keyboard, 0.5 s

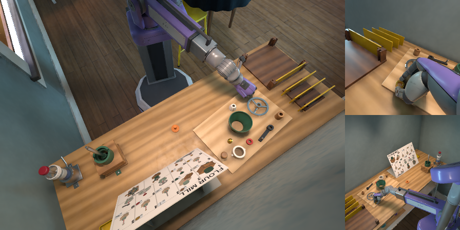R 344 817 509, 30 91 30, 70 0 -72, 3, tips 15 30 121, 16 62 122, 6 34 82, -8 30 74, -17 31 65. Base. Camera 843, -7 91 42, 100 8 0

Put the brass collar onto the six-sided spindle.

> r15 x3 middle 0 -1 -6 ring 0 -1 -5 little 0 -1 -4
